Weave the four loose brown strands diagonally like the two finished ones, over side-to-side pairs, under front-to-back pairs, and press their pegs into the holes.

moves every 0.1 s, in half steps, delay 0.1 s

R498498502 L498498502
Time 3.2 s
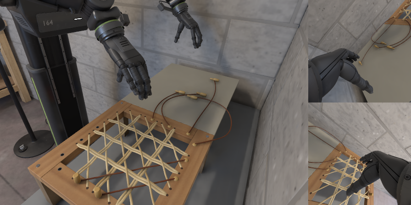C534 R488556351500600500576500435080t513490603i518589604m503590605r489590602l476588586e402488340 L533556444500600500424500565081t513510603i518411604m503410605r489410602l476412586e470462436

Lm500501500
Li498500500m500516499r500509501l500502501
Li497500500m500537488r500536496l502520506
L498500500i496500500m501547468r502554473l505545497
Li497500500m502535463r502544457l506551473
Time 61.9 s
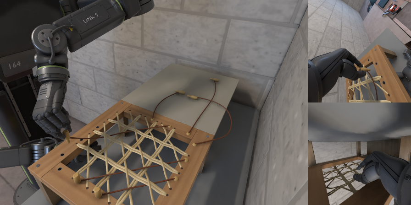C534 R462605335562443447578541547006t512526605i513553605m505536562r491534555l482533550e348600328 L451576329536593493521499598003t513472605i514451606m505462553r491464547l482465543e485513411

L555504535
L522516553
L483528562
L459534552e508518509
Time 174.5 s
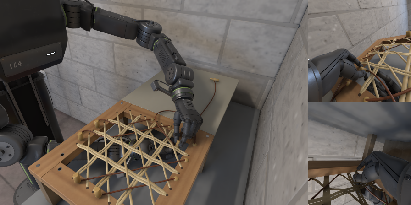C534 R516599338554428456584547526006t513526605i513553606m505536562r492534555l482533550e402599340 L519592340481587455458534584002t513471604i514450605m505462552r491464547l482465543e494549448

Rt500507500i500494500
Rt500507500i501493500
Rt500507499i501493499
Rt500503499
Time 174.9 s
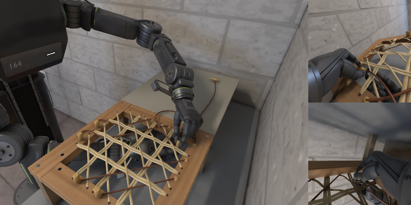C534 R516599338554428456584547526000t513531605i513548606m505536562r492534555l482533550e402598340 L519592340481587455458534584002t513471604i514450605m505462552r491464547l482465543e494549448

Rt501507498i501494498
Rt501512496i502490496m501500498r500500498l501500498
Rm501500497
Ri501490496r500500497
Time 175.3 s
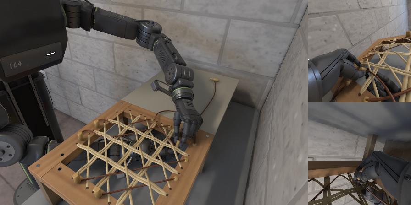C534 R516599338554428456584547526000t513532605i514547606m505536561r492534554l482533549e402598340 L519592340481587455458534584002t513471604i514450605m505462552r491464547l482465543e494549448

Rm500500497l500500498
Rm500500497r500500498
Lt501496499i500504498
Rm500500497r500500498l500500498 Lt499500500i500501500
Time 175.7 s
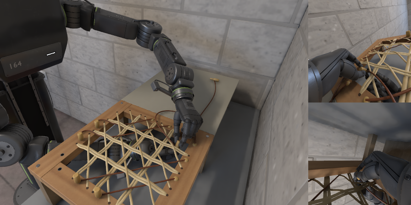C534 R516599338554428456584547526000t513532605i513547606m506536557r492534551l482533547e402598340 L519592340481587455458534584002t513471604i514450605m505462552r491464547l482465543e494549448

Lt500501500i500499500
Rm500500498r500500498 Lt500501500i500499500
R498502498503500504500m500501498r500501498l500501498 L499486506
R496512499504500511500 L507464517t500501500i500499500e504480513
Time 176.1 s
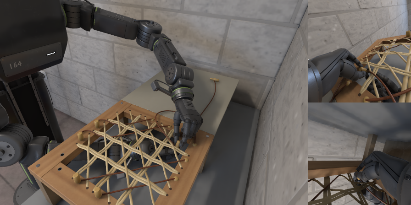C534 R516599338554428456584547526000t513533605i513547606m506537555r492534549l482533545e402598340 L519592340481587455458534584005t513473604i514448605m505462552r491464547l482465543e494549448

R494516499504500513500 L505456515505498495500t500502500i500497500
R491516496508500513500 L492464499516496489500t500503500m500501502r500500501l500500501
R486510488517500503500m500500499r499501499l500501499 L478480482527492483500i499498500m500501506r500500503l500502504
R478506478528500495500 L472490469533490480500m500501507r500501503l500501503
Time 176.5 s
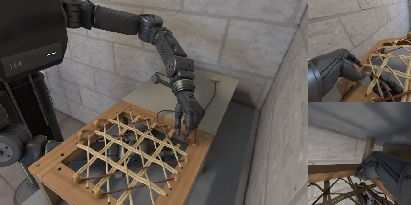C534 R516602337558434453581552528000t512533605i513547606m506538553r492535548l482534543e400600341 L520586341484590459458532585008t513475604i514446605m505463554r491464548l482465543e495543450

R470500469538500487500 L471494465534488477500m500502504r500502505l501502503
R467498465543500482500 L471494465534488477500m500501503r500501503l501501504
R470492469537500481500 L472494467534488477500m500499503r500499503
R480488479525500481500 L472496467534488477500r500500502e492466424
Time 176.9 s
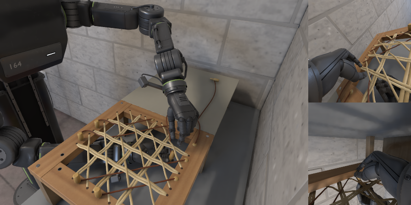C534 R511602332554441440584539537000t512533605i513547606m506538553r491535547l482535543e396601340 L516586336498597476456520587008t513476604i513445605m506465560r491466553l482468548e496534441

R488480490511500480500 L471496465532488476500m500499501e487464419
R495476495500500480500 L471496465532488476500m500500501
R498476498497500482500 L475496472527490481500r500501501
L483496483518494487500
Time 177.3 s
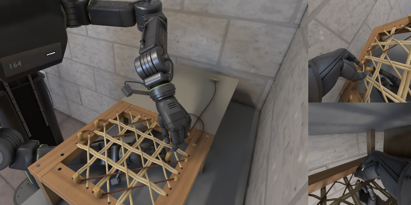C534 R509599330548439436588527540000t512533605i513547606m506538553r491535547l482535543e396600337 L512586331511599495452510587009t513476604i513445605m506464562r492466554l482468549e494528429

hold
L496498499
hold
hold
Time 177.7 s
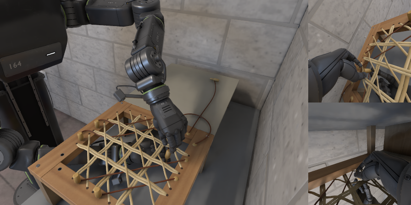C534 R509598330546437437588525540000t512533605i513547606m506538553r491535547l482535543e397600336 L510585330515599501451507587009t513476604i513445605m506464562r492466555l482468549e493526424

hold
L498510500
Rt503512496i502490497r500501500 L500520500502500502500
L500526500
L500524500
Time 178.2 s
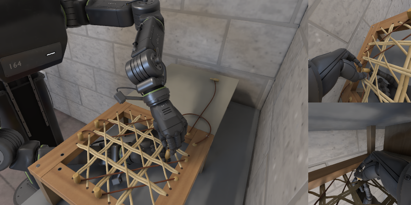C534 R509598330546437437588525540000t513533605i514547606m506538553r491536547l482535543e397600336 L511587330515599501451506587009t513476604i513445605m506464562r492466555l482468549e493527423

L498518500
R498498500
hold
Lt500498500i500502500
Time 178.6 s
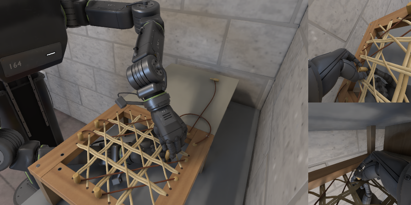C534 R509598330546437437588525540000t514533605i514548606m506538553r491536547l482535543e397600336 L511590330514599502451505587009t513476604i513445605m506464562r492466555l482468549e492529423

Lt500495500i500505500
hold
Lt500496500i501505500
Lt500499500i500502500
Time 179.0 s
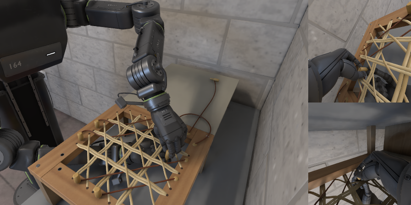C534 R509598330546437437588525540000t514533605i514548606m506538553r491536547l482535543e397600336 L511590330515599502451505587004t513473605i513449606m506464562r492466555l482468549e492529423

Rt501511496 Lt500495498i501506498m500500499
Lt501491497i502509497m500500497r500500497l500500498
Ll501500498
Lt501491497i501509497m500500497
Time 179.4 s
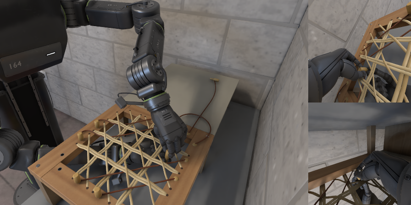C534 R509598330546437437588525540000t514533605i514548606m506538553r491536547l482535543e397600336 L511590330515599502451505587002t513472604i514450605m506464560r492466554l482468548e492529423

Lm500500497r500500498l501499498
Lr500500498
Lt501492498m500500497r500500498l500500498
hold
Lm500500497r500500498l500500498
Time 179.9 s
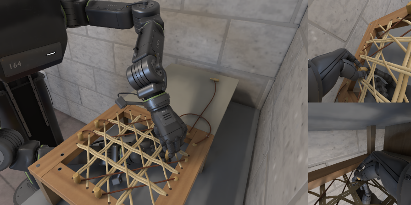C534 R509598330546437437588525540000t514533605i514548606m506538553r491536547l482535543e397600336 L511590330515599502451505587002t513471604i513450605m506463556r492466551l483467546e492529423

hold
Rt500505498i500494498
Rt500499500i500499500 Lm500499499r500499498l500499499
Ri500501500
Rt500499500i500502500
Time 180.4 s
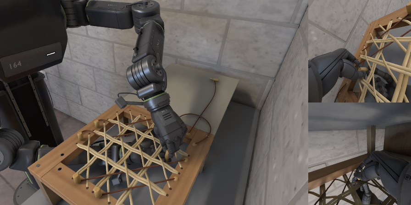C534 R509598330546437437588525540000t513532605i514548606m506538553r491536547l482535543e397600336 L511590330515599502451505587002t513471604i513450605m506463553r492466548l482466544e492529423

Rt500499500i500502500
Rt500498500i500503500
Rt500495500i500504500m500499504r500498502l500499503 Lm500500499r500499499l500499499
Ri500502499r500498503
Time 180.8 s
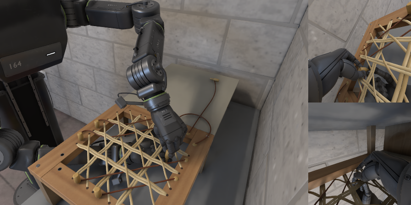C534 R509598330546437437588525540001t513530605i514551606m506538553r491536547l482535543e397600336 L511590330515599502451505587003t513471604i513450605m506462553r492466548l482466543e492529423

Ri499501499m500499507r500499506l501498505
Rr500499505l500500503
R492500503t500499500i499501500m500500504l500500502 L498486502
R480502512502498502500r500500502l500500501 L501462504
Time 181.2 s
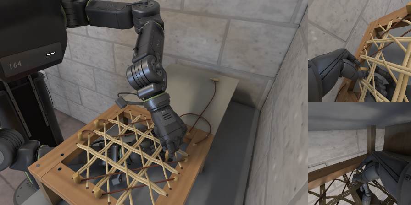C534 R509598330546437437588525540005t513526605i513553605m506536560r492534553l482534548e397600336 L511590330514599502451505587003t513471604i513450605m506462552r492465547l482465542e492529423

R456504524503494504500m499500502r500500502l500500501 L499444506
R427504544505490505500 L494438511498502498500
R416504550507488505500l500500501e410528508 L479450516496506499500
R425502544507490503500e423522510 L460468524494510499500e508480535
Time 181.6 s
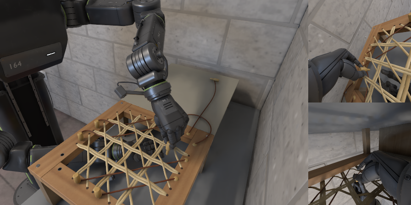C534 R502599334550440437586526543006t513526605i513553605m505536562r492534555l481534549e391602337 L511582331515599501451506587003t513471604i513450605m506462552r492465547l482465542e493526424

R449500530l501499501 L445486531491514498500e510490541
Rl501499501 L437494534489516498500e509494547
R489500506500498500500e492502499 L444512529491516498500
L459536518
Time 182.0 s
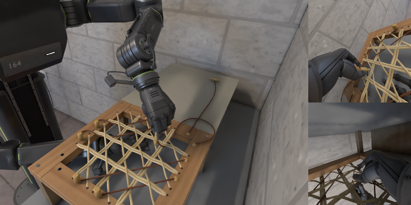C534 R494599339552442437584526547006t513526605i513553605m505536562r492534556l482533550e380605338 L502579335516599495458511590003t513471604i513450605m506462552r492465547l482465542e494523431

L474552503498506500500
L483560495
L488548492
L493528495
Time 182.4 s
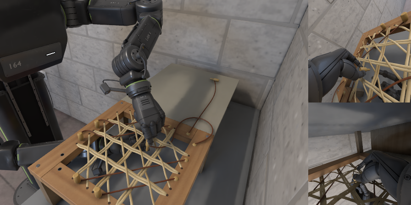C534 R494600339553442438584526547006t513526605i513553605m505536562r492534556l482533550e380605338 L498588336516598493461513591003t513471604i513450605m506462552r492465547l482465542e495527433

hold
hold
hold
hold
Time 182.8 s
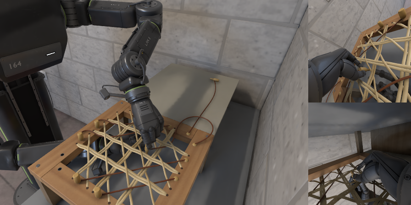C534 R494599339553442438584526547006t513526605i513553605m505536562r492534556l482533550e380605338 L498590335516598493461513591003t513471604i513450605m506462552r492465547l482465542e495530432

hold
hold
hold
hold
